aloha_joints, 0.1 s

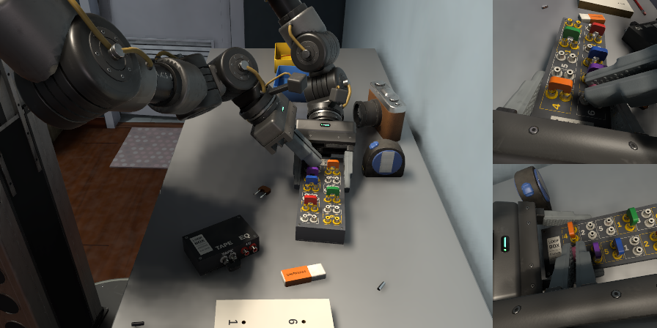R joints 29 -6 -94 63 32 -62 -120, 478 87 60, 68 6 -73, 9 -100 0, 5. L joints 40 15 -94 34 -14 46 -151, 497 72 20, 8 -89 -46, -100 -9 0, 75. Torso joints 945. Camera 538 -612 522, -21 80 -56, 97 24 -3
[0.701, 0.254, -1.635, 0.587, -0.252, 0.802, -2.642, 0.68, 0.499, -0.099, -1.633, 1.091, 0.560, -1.082, -2.091, 0.05, 0.945]

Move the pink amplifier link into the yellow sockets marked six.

[0.696, 0.233, -1.643, 0.540, -0.245, 0.824, -2.641, 0.59, 0.521, -0.080, -1.639, 1.166, 0.579, -1.140, -2.113, 0.00, 0.945]
